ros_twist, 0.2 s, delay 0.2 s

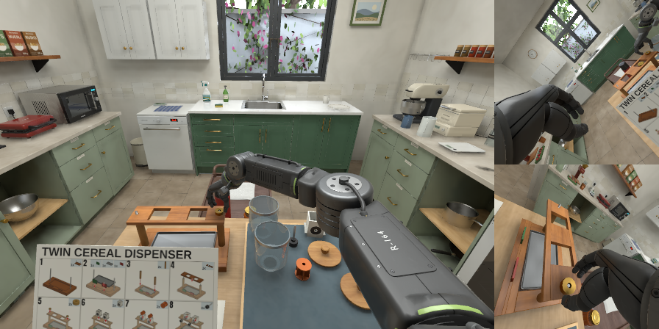R 709 -241 201, -2 -2 -100, 90 43 -3, 40, tips 13 13 104, 20 66 105, 6 66 105, -9 34 55, -18 33 50. L 572 330 455, 36 -11 -93, -79 50 -36, 16, tips 13 -25 105, 20 -53 105, 5 -54 106, -8 -34 55, -18 -33 50. Base. Head -28 27. Camera 135 -42 670, 79 -41 -46, -47 -88 0

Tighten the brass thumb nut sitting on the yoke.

right_twist: {linear: {x: 0.003, y: 0.004, z: -0.025}, angular: {x: 0.01, y: 0.01, z: 0.04}}
right_gripper: {position: 0.040}
right_thumb: {thumb_x: 0.000, thumb_y: 0.000, thumb_z: 0.000}
right_index: {index_x: 0.000, index_y: 0.000, index_z: 0.000}
right_middle: {middle_x: 0.000, middle_y: 0.000, middle_z: 0.000}
right_ring: {ring_x: 0.000, ring_y: 0.000, ring_z: 0.000}
right_little: {little_x: 0.000, little_y: 0.000, little_z: 0.000}
left_twist: {linear: {x: 0.002, y: 0.004, z: -0.001}, angular: {x: 0.00, y: 0.00, z: 0.00}}
left_gripper: {position: 0.017}
left_thumb: {thumb_x: 0.000, thumb_y: 0.000, thumb_z: 0.000}
left_index: {index_x: 0.000, index_y: 0.000, index_z: 0.000}
left_middle: {middle_x: 0.000, middle_y: 0.000, middle_z: 0.000}
left_ring: {ring_x: 0.000, ring_y: 0.000, ring_z: 0.000}
left_little: {little_x: 0.000, little_y: 0.000, little_z: 0.000}
cmd_vel: {linear: {x: 0.000, y: 0.000}, angular: {z: 0.00}}
head: {pan: 0.00, tilt: 0.00}
